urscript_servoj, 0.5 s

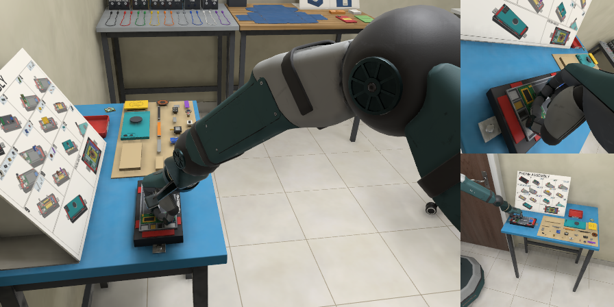R joints -58 52 80 11 0, 409 597 20, 0 0 -100, 52 85 0, 0, tips 18 39 105, 20 49 107, 6 44 65. Torso joints 599. Base. Camera -108 284 542, 81 27 -53, 34 -94 3
servoj([-1.0206, 0.9138, 1.3984, 0.1856, -0.0039])
rq_move(255)
set_thumb([0.018, 0.039, 0.105])
set_index([0.020, 0.049, 0.107])
set_middle([0.006, 0.044, 0.065])
set_torso([0.599])
set_base([0.000, 0.000, 0.0000])

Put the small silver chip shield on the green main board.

servoj([-1.0209, 0.9083, 1.3895, 0.2041, -0.0040])
set_thumb([0.020, 0.052, 0.097])
set_index([0.022, 0.038, 0.099])
set_middle([0.006, 0.045, 0.063])
